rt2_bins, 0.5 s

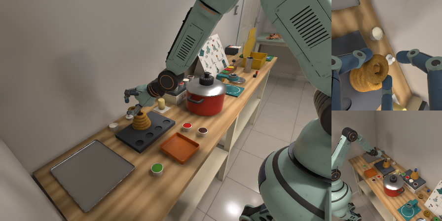R 628 110 163, 76 16 -63, 46 -81 36, 45, tips 0 -33 146, 21 12 145, -29 17 147. Base. Camera 114 500 545, 53 -64 -55, -79 -61 -5

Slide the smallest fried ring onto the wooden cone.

0 139 96 130 128 128 128 201 128 128 128 128 128 128 128 128 128 128 128 128
